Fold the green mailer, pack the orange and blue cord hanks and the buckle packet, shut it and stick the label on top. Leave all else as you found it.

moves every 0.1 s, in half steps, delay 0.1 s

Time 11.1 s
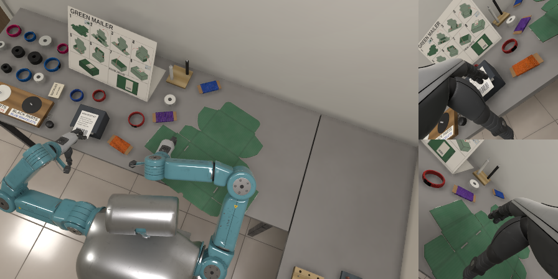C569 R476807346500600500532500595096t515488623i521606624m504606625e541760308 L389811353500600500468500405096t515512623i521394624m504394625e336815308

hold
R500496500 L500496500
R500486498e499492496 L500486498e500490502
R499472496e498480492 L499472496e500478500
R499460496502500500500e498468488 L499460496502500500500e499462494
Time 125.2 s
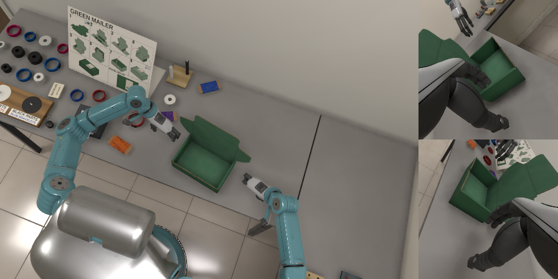C569 R564816313509599511437497577072t515503625i521590626m504591625e572762222 L473814371500600500410500544072t515497624i521410626m504410625e390791363

R586496440495524505500
R586496440495524505500
R584498441495524505500
R586498440495526505500
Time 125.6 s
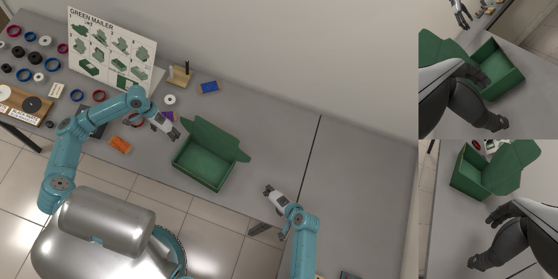C569 R582816300507600507451497587072t515503625i521590626m504590625e571761212 L473814371500600500410500544072t515497624i521410626m504410625e390791363

R586496440495526505500
R586496442497524505500
R584496441497524505500
R584498441495524505500e499492496
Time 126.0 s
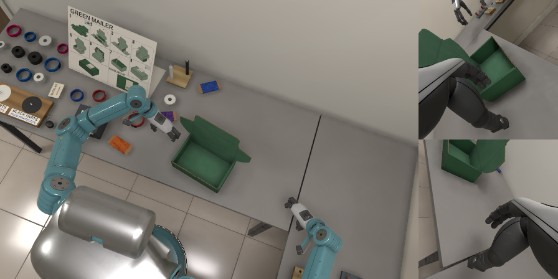C569 R600815288503600503468498595072t515503625i521590626m504591625e569761206 L473814371500600500410500544072t515497624i521410626m504410625e390791363

R581496443495522505500
R567496456496518503500
R547500468498514500500
R523500483498508500500
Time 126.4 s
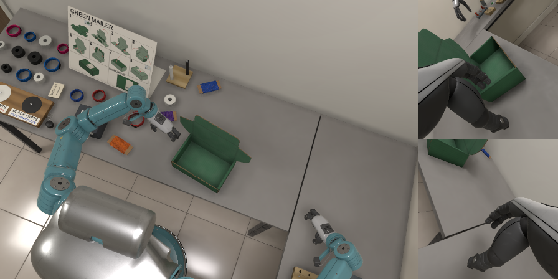C569 R615814277500600501482499598072t515503625i521590626m504590625e570760206 L473814371500600500410500544072t515497624i521410626m504410625e390791363

R507500495
hold
hold
R500500500 B503502503
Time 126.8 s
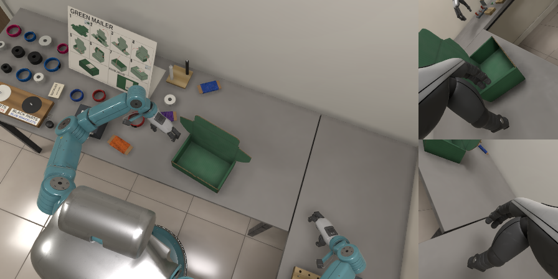C569 R617814275500600500485500599072t515503625i521590626m504591625e570760207 L473814371500600500410500544072t515497624i521410626m504410625e390791363

B510509512
B520519523
B530529534
B537537542
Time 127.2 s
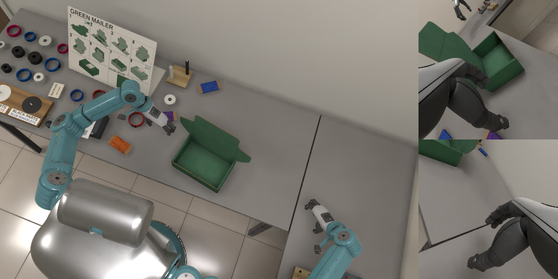C569 R614814292500600500480500598072t515503625i521590626m504590625e570760217 L466814381500600501408500540072t515497624i521410626m504410625e386791367

B540541546
B541541547
B539538545
B534533540
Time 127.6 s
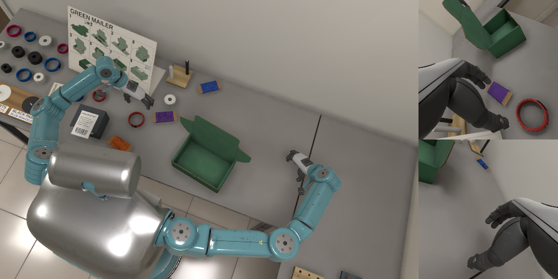C569 R601814342500600500466500594072t515503625i521590626m504591625e569760260 L442814409500600500404500526072t515497624i521410626m504410625e365791383

B526526531
L501498496500500500500 B517517520
hold
hold
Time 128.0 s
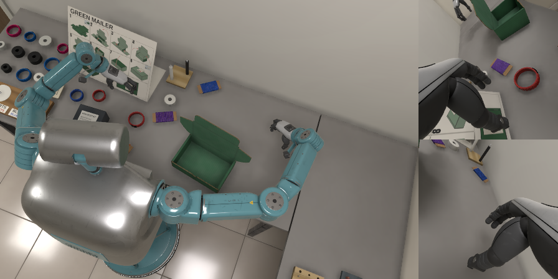C569 R590814370500600500458500591072t515503625i521590626m504591625e564760290 L426814423500600500402500518072t515497624i521410626m504410625e349791392

hold
hold
hold
hold
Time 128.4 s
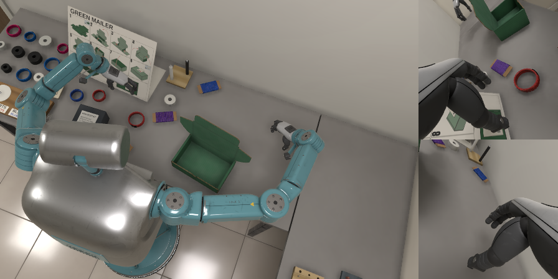C569 R591814368500600500459500591072t515503625i521590626m504591625e564760289 L427814422500600500402500519072t515497624i521410626m504410625e349791392

hold
hold
hold
L478502502
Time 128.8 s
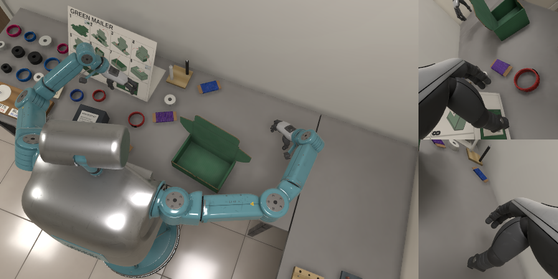C569 R591814368500600500459500591072t515503625i521590626m504591625e564760290 L427814422500600500402500518072t515497624i521410626m504410625e349791392

L451502508
L421504513500502500500
L401506515
L391506515500504500500
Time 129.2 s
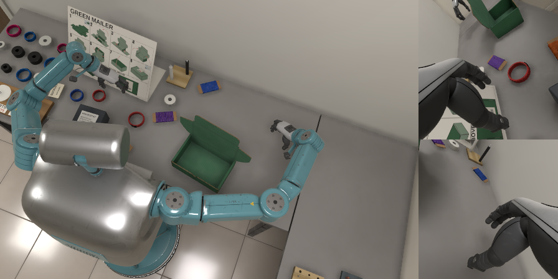C569 R591814368500600500459500591072t515503625i521590626m504591625e564760290 L415814424500600500402500519072t515497624i521410626m504410625e343790390

L387504516
L387504518
L389506518500502500500
L389506518
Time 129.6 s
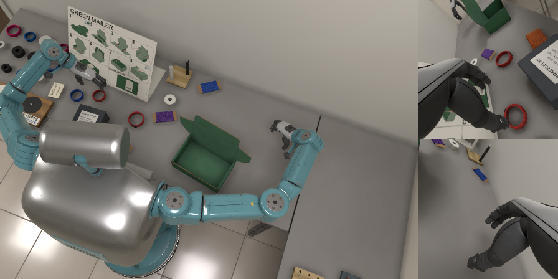C569 R591814368500600500459500591072t515503625i521590626m504591625e564760290 L391815428501600500402501521072t515497624i521410626m504410625e329785382

L389506518500504502500
L389506518
L389506518
L389506518498502500500
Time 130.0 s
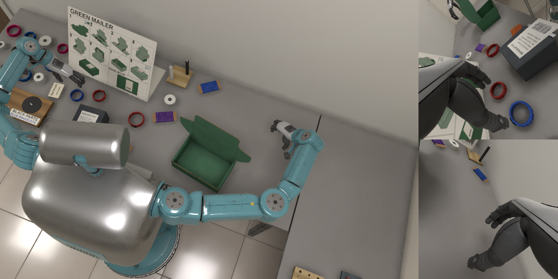C569 R591814368500600500459500591072t515503625i521590626m504591625e564760290 L368817431500600501403500523072t515497624i521410626m504410625e320780376

L395506517
L417512512500502502500
L441522510500502502500
L469534506
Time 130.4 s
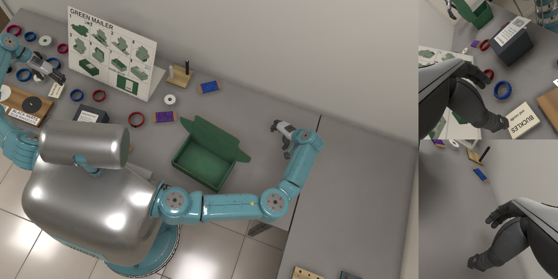C569 R591814368500600500459500591072t515503625i521590626m504591625e564760290 L348819434501600500403501524072t515497624i521410626m504410625e318777375

L488542502
L498530500
hold
hold
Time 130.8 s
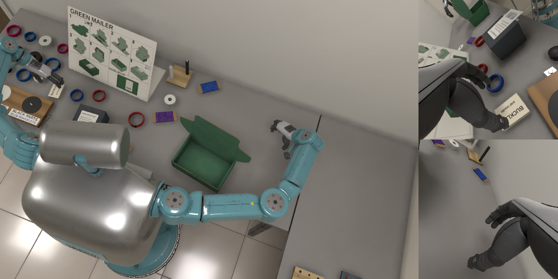C569 R591814368500600500459500591072t515503625i521590626m504591625e564760290 L345825435501600500403501524072t515497624i521410626m504410625e319779375

L502500500
hold
L500512500
L499534504
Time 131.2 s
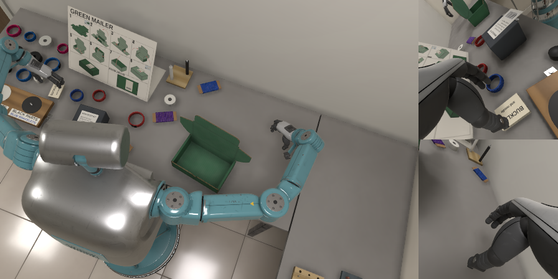C569 R591814368500600500459500591072t515503625i521590626m504591625e564760290 L345825435500600500403500524072t515497624i521410626m504410625e319779375

L497556507
L497572507
L497570505
L498558502
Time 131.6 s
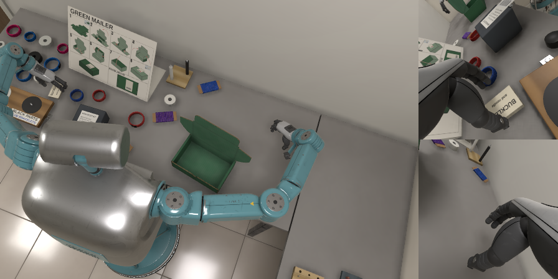C569 R591814368500600500459500591072t515503625i521590626m504591625e564760290 L345838436500600500403501524072t515497624i521410626m504410625e322783376

L500536502
L500516500
hold
hold
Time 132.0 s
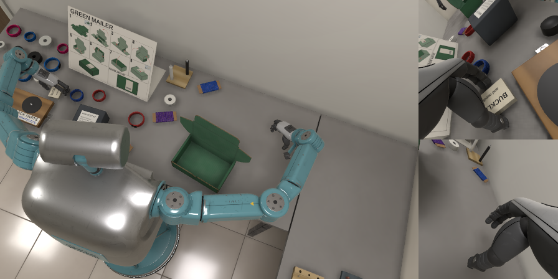C569 R591814368500600500459500591072t515503625i521590626m504591625e564760290 L345844436500600500403500525072t515497624i521410626m504410625e324787377

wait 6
Lt500494500i500504500m500505500
hold
Li500504500m500505500
Lt500495500i500504500m500505500
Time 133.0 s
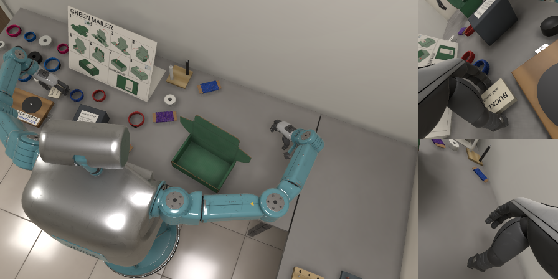C569 R591814368500600500459500591072t515503625i521590626m504591625e564760290 L345844436500600500403500524065t515493624i521413626m504413625e324786377

Lt500495500i500504500m500505500
Li500504500m500505500
Lt500496500i500504500m500505500
Lt500496500i500505500m500505500
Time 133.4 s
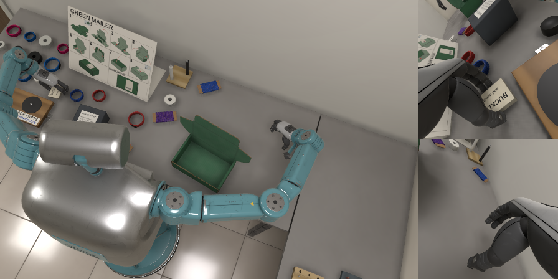C569 R591814368500600500459500591072t515503625i521590626m504591625e564760290 L345844436500600500403500524055t515488624i521417626m504419625e324786377

Lt500496500i500505500m500505500
Lt500496500i500505500m500505500
Lt500501500i500506500m500499500
Lt499500500i500501500m500501500
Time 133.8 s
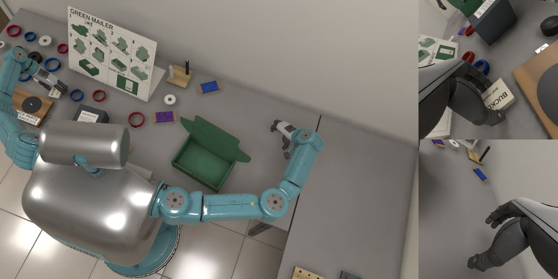C569 R591814368500600500459500591072t515503625i521590626m504591625e564760290 L345844436500600500403500524047t516486624i521423626m504424626e324786377

Lt500495499i500502499m500502499
Lt500489499i500504499m500504499
Lt501488499i500506499
hold
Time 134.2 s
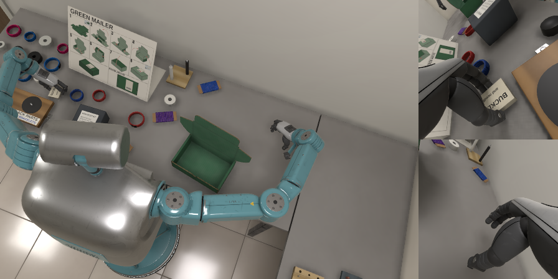C569 R591814368500600500459500591072t515503625i521590626m504591625e564760290 L345844436500600500403500524046t515485624i521424625m504424625e324786377

Lt501489499i500507499m500505499
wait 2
L500478500e489484498
L500452500
L500422500
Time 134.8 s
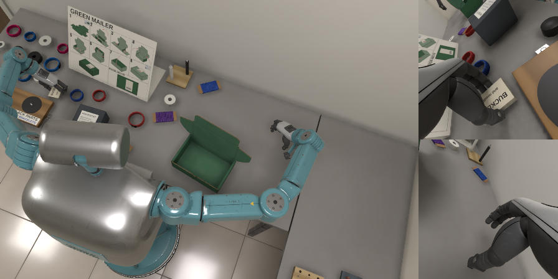C569 R591814368500600500459500591072t515503625i521590626m504591625e564760290 L345843436500600500403500524045t516484624i521424625m504424625e323785377

L502406498
L507408495
L520422490
L543448479500502500500
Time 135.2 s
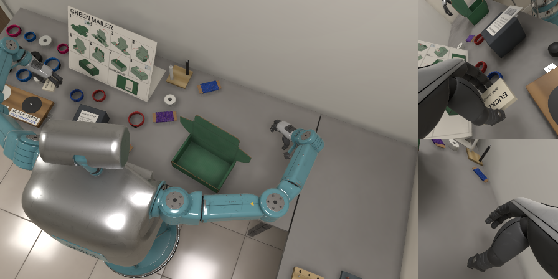C569 R591814368500600500459500591072t515503625i521590626m504591625e564760290 L345825436500600500403500524045t516484624i521424625m504424625e319778376

L563472467
L581490456500504498500
L592498451
L598500450500504498500
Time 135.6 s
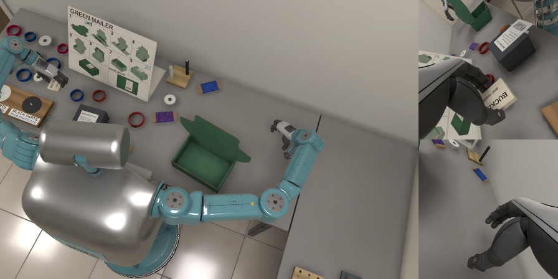C569 R591814368500600500459500591072t515503625i521590626m504591625e564760290 L360817428500600500404500527045t516484624i521424625m504424625e315776372

L598500450e502506500
L598500450500504500500e509512506
L598500450
L600500450500504498500
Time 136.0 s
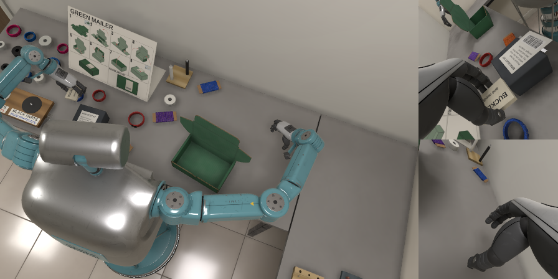C569 R591814368500600500459500591072t515503625i521590626m504591625e564760290 L378817419499600501404499529045t516484624i521424625m504424625e316778372

L598502450
L598500450500504498500
L598500450
L598500450500504498500
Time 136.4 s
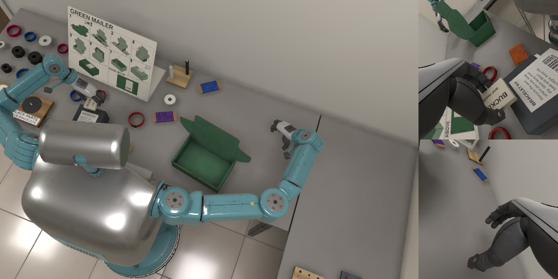C569 R591814368500600500459500591072t515503625i521590626m504591625e564760290 L398818408499600500405499531045t516484624i521424625m504424625e323785376

L596500450
L596500450500504500500
L598498450
L598498450500504498500
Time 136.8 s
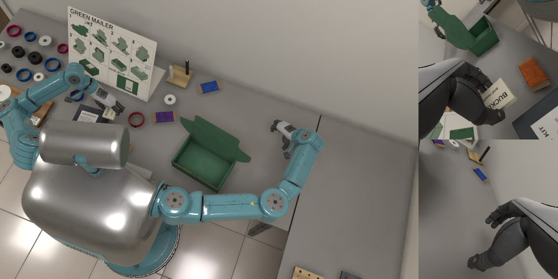C569 R591814368500600500459500591072t515503625i521590626m504591625e564760290 L419818398499600500406499533045t516484624i521424625m504424625e336793383

L596500450
L596500450500504498500
L598500450
L598500450500504500500
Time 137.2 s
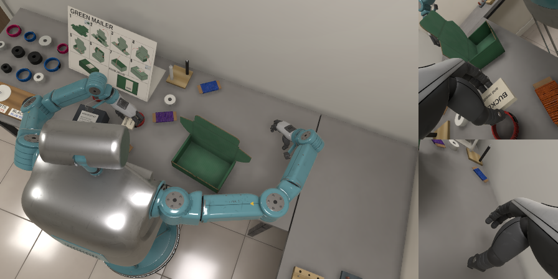C569 R591814368500600500459500591072t515503625i521590626m504591625e564760290 L439818387500600500407500536045t516484624i521424625m504424625e354799389

L596500449
L596498450500504498500
L596498450
L598500448500502498500
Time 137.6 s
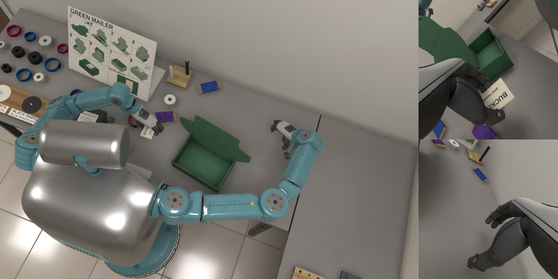C569 R591814368500600500459500591072t515503625i521590626m504591625e564760290 L460817376500600500408500538045t516484624i521424625m504424625e376802391

L598500448500504500500
L598500450
L596498450502504498500
L596498449e585466487
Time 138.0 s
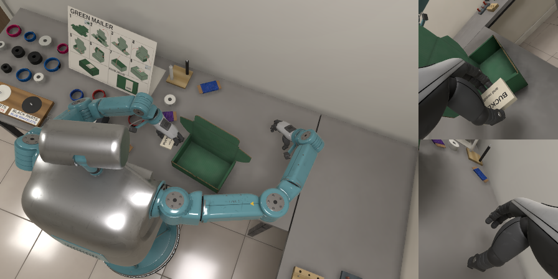C569 R591814368500600500459500591072t515503625i521590626m504591625e564760290 L481818366499600500408499540045t516484624i521424625m504424625e397800388

L596498450500504498500e579442499
L596500450e579428499
L593504453500502498500e575428489
L576516461500502498500e562442484
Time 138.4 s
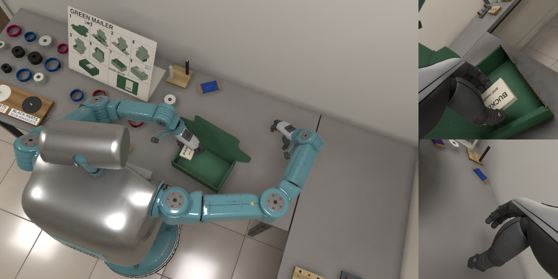C569 R591814368500600500459500591072t515503625i521590626m504591625e564760290 L501817355499600500410499543045t516484624i521424625m504424625e415790386

L556534473500502498500e544460483
L534562485e522482489
L515582495e506510491
L504584499e498530488
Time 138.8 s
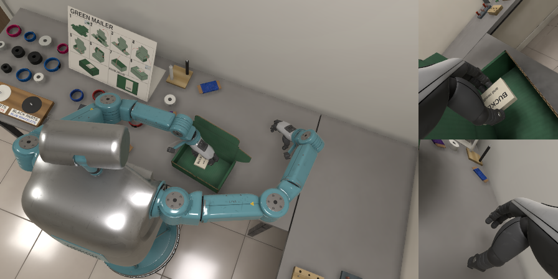C569 R591814368500600500459500591072t515503625i521590626m504591625e564760290 L514825348499600501410499544045t516484624i521424625m504424625e425780382

L500572500
L500556500
L500542502
L500522502
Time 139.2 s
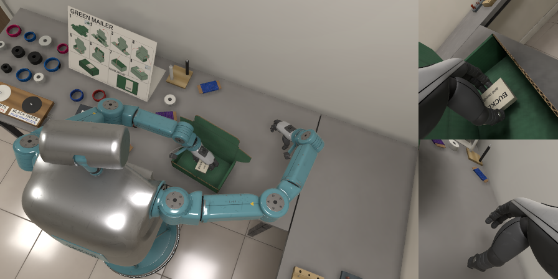C569 R591814368500600500459500591072t515503625i521590626m504591625e564760290 L514840348500600500410500544045t516484624i521424625m504424625e425787379

hold
hold
Lt500492499i499505500m500503500
Lt500497500i500502500m500501500
Lt500501500i500499500m500499500
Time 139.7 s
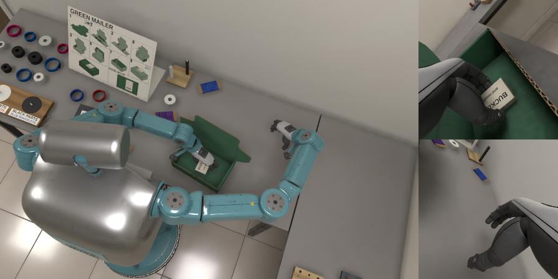C569 R591814368500600500459500591072t515503625i521590626m504591625e564760290 L514843348500600500410500544045t516484624i521424625m504424625e425788379

Lt500501500i500499500
Lt500502500i500498500m500498500
Lt500502500i500498500m500497500
Lt500506500i500494500m500494500
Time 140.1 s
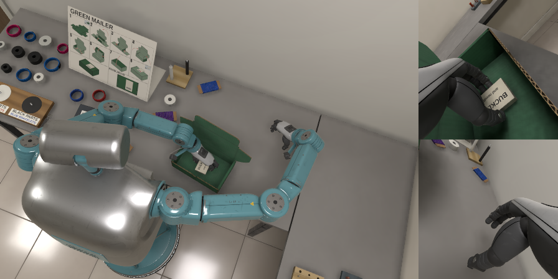C569 R591814368500600500459500591072t515503625i521590626m504591625e564760290 L514843348500600500410500544049t516486625i521422626m504423625e425788379

Lt500510500i500489500m500489500
Li500489500m500490500
hold
hold
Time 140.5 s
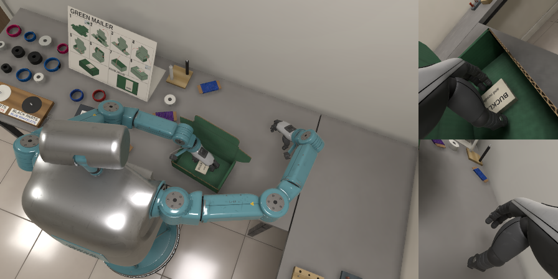C569 R591814368500600500459500591072t515503625i521590626m504591625e564760290 L514843348500600500410500544067t515495625i521412626m504413626e425788379

hold
hold
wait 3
R496500501 L500480500
R492498500 L500456500
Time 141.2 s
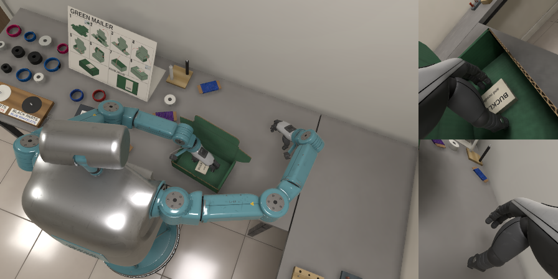C569 R591814368500600500459500591072t515503625i521590626m504591625e564760290 L514842348500600500410500544072t515497625i521410626m504410625e425788379

L500426500
L498408500
L489406506500496500500e496444529
L478420512500490500500e485436540
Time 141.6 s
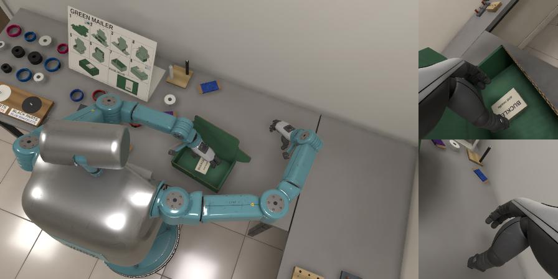C569 R590814368500600500459500591072t515503625i521590626m504591625e564760289 L514826348500600500410500543072t515497625i521410626m504410625e425782382

L458442523500480500500e465448548
L437462533498472500500
L423472542498466500500
L416476547500462502500
